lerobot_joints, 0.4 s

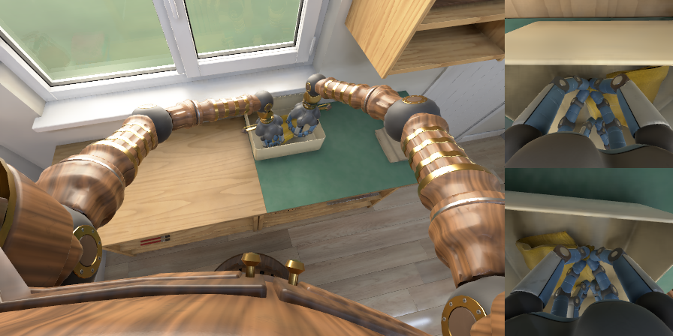R joints 14 71 -112 45 97 -62 -128, 801 -109 882, -6 6 -100, -94 33 8, 3, tips 0 -11 179, 9 7 177, -4 11 178, -21 -1 173. L joints 22 58 -97 67 68 -61 -66, 740 8 866, 6 -21 -98, 42 89 -17, 9, tips 0 15 177, 12 -1 177, -2 -14 178, -18 0 177. Torso joints 552. Base. Camera 103 10 1778, 46 7 -88, 15 -99 0
{"right_j1.pos": 13.6, "right_j2.pos": 70.8, "right_j3.pos": -112.3, "right_j4.pos": 45.4, "right_j5.pos": 96.7, "right_j6.pos": -61.8, "right_j7.pos": -127.6, "right_grip.pos": 1, "right_thumb_x.pos": 0.0, "right_thumb_y.pos": -11.5, "right_thumb_z.pos": 179.2, "right_index_x.pos": 8.6, "right_index_y.pos": 7.3, "right_index_z.pos": 176.6, "right_middle_x.pos": -4.4, "right_middle_y.pos": 11.0, "right_middle_z.pos": 177.9, "right_ring_x.pos": -20.8, "right_ring_y.pos": -0.7, "right_ring_z.pos": 173.3, "left_j1.pos": 22.1, "left_j2.pos": 58.1, "left_j3.pos": -97.0, "left_j4.pos": 66.6, "left_j5.pos": 67.8, "left_j6.pos": -60.6, "left_j7.pos": -66.2, "left_grip.pos": 4, "left_thumb_x.pos": 0.0, "left_thumb_y.pos": 14.5, "left_thumb_z.pos": 177.2, "left_index_x.pos": 12.1, "left_index_y.pos": -1.0, "left_index_z.pos": 176.9, "left_middle_x.pos": -1.7, "left_middle_y.pos": -13.8, "left_middle_z.pos": 178.3, "left_ring_x.pos": -18.5, "left_ring_y.pos": -0.5, "left_ring_z.pos": 176.7, "t1.pos": 552.2, "forward.pos": 0.0, "left.pos": 0.0, "turn_left.pos": 0.0}

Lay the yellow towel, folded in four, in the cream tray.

{"right_j1.pos": 14.1, "right_j2.pos": 71.5, "right_j3.pos": -112.2, "right_j4.pos": 46.7, "right_j5.pos": 96.4, "right_j6.pos": -62.2, "right_j7.pos": -126.9, "right_grip.pos": 0, "right_thumb_x.pos": 0.0, "right_thumb_y.pos": 15.7, "right_thumb_z.pos": 160.9, "right_index_x.pos": -23.2, "right_index_y.pos": 0.3, "right_index_z.pos": 151.7, "right_middle_x.pos": -0.1, "right_middle_y.pos": -24.2, "right_middle_z.pos": 150.7, "right_ring_x.pos": 1.5, "right_ring_y.pos": -0.3, "right_ring_z.pos": 159.5, "left_j1.pos": 21.9, "left_j2.pos": 59.3, "left_j3.pos": -96.8, "left_j4.pos": 67.8, "left_j5.pos": 67.9, "left_j6.pos": -63.2, "left_j7.pos": -64.8, "left_grip.pos": 0, "left_thumb_x.pos": 0.0, "left_thumb_y.pos": -7.8, "left_thumb_z.pos": 161.9, "left_index_x.pos": -20.7, "left_index_y.pos": 0.3, "left_index_z.pos": 152.5, "left_middle_x.pos": 0.1, "left_middle_y.pos": 21.3, "left_middle_z.pos": 151.9, "left_ring_x.pos": 13.2, "left_ring_y.pos": -0.5, "left_ring_z.pos": 154.5, "t1.pos": 552.0, "forward.pos": 0.0, "left.pos": -0.1, "turn_left.pos": 0.0}
